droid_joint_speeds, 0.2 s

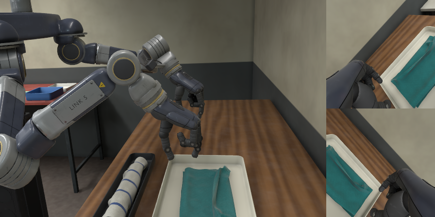R joints 54 60 -53 92 54 -85 2, 556 -293 1057, 0 0 -100, 97 26 0, 25, tips 15 20 124, 15 75 126, 7 44 75, -10 41 66, -22 39 59. L joints 18 78 -75 89 48 -81 52, 554 -2 1058, 1 0 -100, -97 26 -1, 25, tips 15 -19 124, 15 -74 125, 6 -44 75, -10 -40 66, -21 -39 60. Torso joints 634. Base. Camera 627 -917 1351, -17 94 -28, 99 16 -6

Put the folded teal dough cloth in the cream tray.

[0.01, 0.00, 0.00, 0.01, 0.02, 0.00, -0.03, 0.74, 0.000, 0.000, 0.000, 0.000, 0.000, 0.000, 0.000, 0.000, 0.000, 0.000, 0.000, 0.000, 0.000, 0.000, 0.000, 0.00, 0.00, -0.01, 0.02, 0.00, -0.01, 0.02, 0.74, 0.000, 0.000, 0.000, 0.000, 0.000, 0.000, 0.000, 0.000, 0.000, 0.000, 0.000, 0.000, 0.000, 0.000, 0.000, 0.005, 0.000, 0.000, 0.00]
